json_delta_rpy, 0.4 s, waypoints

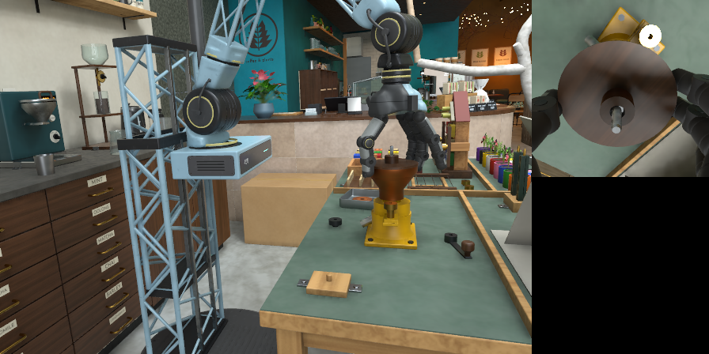R 575 -199 173, 0 0 -100, 84 54 0, 103, tips 0 -68 176, 30 55 178, 0 58 178, -30 98 176. Camera 544 -1109 349, -28 94 -21, 96 27 -6

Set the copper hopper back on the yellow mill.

{"arm": {"position": {"x": -0.1, "y": 0.0, "z": -6.1}, "rotation": {"roll": 0.0, "pitch": -0.1, "yaw": 0.0}, "grip": 0.58, "thumb": {"thumb_x": 0.0, "thumb_y": 5.5, "thumb_z": 0.5}, "index": {"index_x": 0.0, "index_y": -2.5, "index_z": 0.0}, "middle": {"middle_x": 0.0, "middle_y": -5.5, "middle_z": 0.0}, "ring": {"ring_x": 0.0, "ring_y": -0.2, "ring_z": 0.1}}}
